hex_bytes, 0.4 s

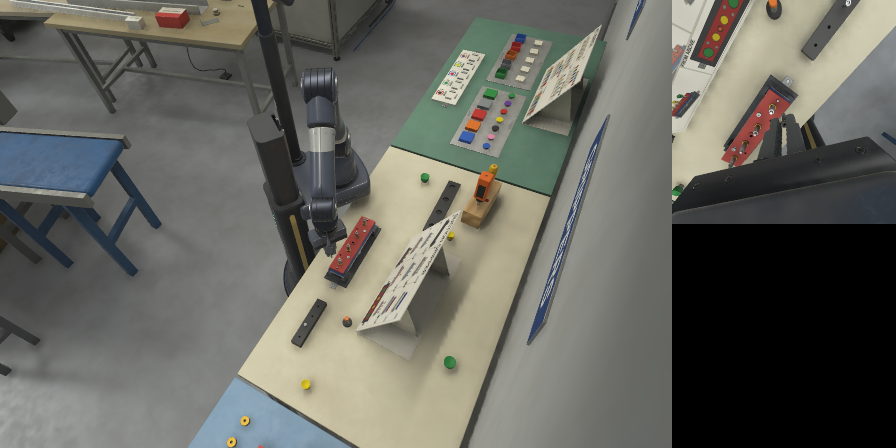R -121 1180 753, -1 100 0, -91 0 -41, 10. Base. Camera 1356, -7 81 59, 100 9 0

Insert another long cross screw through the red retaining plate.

66A60C9F18018116D4FFF800800800
